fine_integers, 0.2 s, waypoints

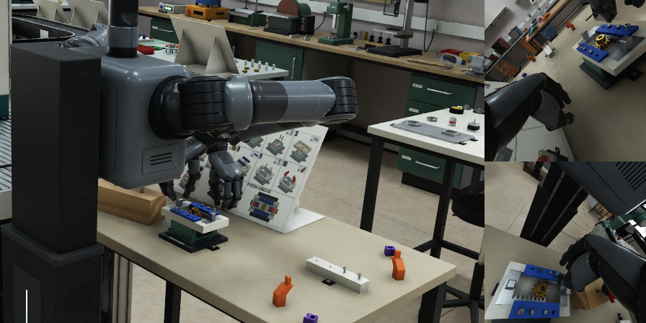R 260 28 120, -1 1 -100, -95 33 1, 18, tips 17 29 123, 25 64 124, 6 64 125, -13 40 66. L 445 61 45, 0 0 -100, 9 100 0, 19, tips 17 -29 123, 25 -64 125, 6 -64 125, -13 -41 67. Base. Camera -892 -1221 734, 71 64 -29, 69 -72 8
25951,2813,12004,18239,-25578,-260,1822,1727,2935,12344,2505,6389,12448,560,6425,12471,-1310,4011,6615,44490,6054,4543,-1379,-31377,-62,1854,1695,-2917,12327,2505,-6404,12466,560,-6439,12493,-1313,-4053,6652,0,0,0

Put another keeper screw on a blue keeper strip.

26660,822,12161,18737,-25197,-257,1816,1733,2963,12418,2509,6457,12417,560,6411,12469,-1316,4010,6626,44474,6034,4556,-1380,-31380,-67,1893,1700,-2877,12313,2473,-6462,12469,560,-6433,12496,-1328,-4074,6662,2,-3,-2
